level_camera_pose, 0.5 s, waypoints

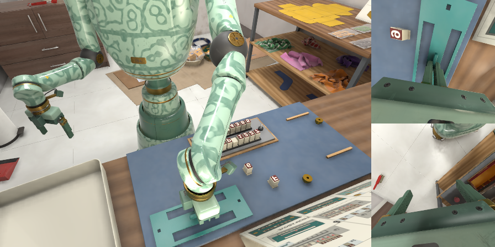R -535 583 594, 0 100 0, 98 0 -22, 110. L 9 552 249, 0 100 0, 33 0 -94, 5. Base. Camera 585, -4 69 73, 100 5 0
R366646398500600500598500478110 L502638312500600500533500406005 B500500500

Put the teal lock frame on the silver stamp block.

L504626315500600500533500406000
